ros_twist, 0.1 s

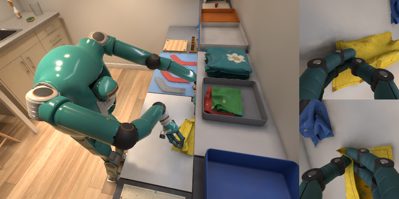R 532 -96 65, 54 -33 -77, -76 21 -62, 0, tips 0 -4 145, 12 3 146, -12 2 148. L 616 106 50, 5 -66 -75, -31 -72 62, 0, tips 0 1 145, 12 2 146, -12 -7 148. Base. Camera 526 -557 877, -20 67 -71, 97 22 -7

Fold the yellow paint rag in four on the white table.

right_twist: {linear: {x: -0.012, y: 0.000, z: -0.012}, angular: {x: 0.00, y: 0.00, z: 0.00}}
right_gripper: {position: 0.000}
right_thumb: {thumb_x: 0.000, thumb_y: 0.000, thumb_z: 0.000}
right_index: {index_x: 0.000, index_y: 0.000, index_z: 0.000}
right_middle: {middle_x: 0.000, middle_y: 0.000, middle_z: 0.000}
left_twist: {linear: {x: -0.013, y: 0.005, z: -0.012}, angular: {x: 0.00, y: 0.00, z: 0.00}}
left_gripper: {position: 0.000}
left_thumb: {thumb_x: 0.000, thumb_y: 0.000, thumb_z: 0.000}
left_index: {index_x: 0.000, index_y: 0.000, index_z: 0.000}
left_middle: {middle_x: 0.000, middle_y: 0.000, middle_z: 0.000}
cmd_vel: {linear: {x: 0.000, y: 0.000}, angular: {z: 0.00}}
